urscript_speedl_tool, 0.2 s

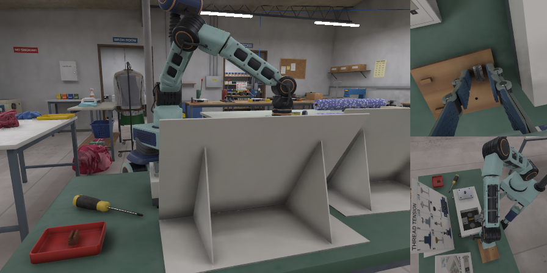R 258 279 840, 0 100 0, -97 0 -24, 30. Base. Camera 318, 0 20 98, 100 0 0

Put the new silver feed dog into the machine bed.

speedl(in_tool([-0.001, -0.001, 0.002, 0.00, 0.00, 0.00]), a=5)
rq_move(253)
set_base([0.000, 0.000, 0.00])
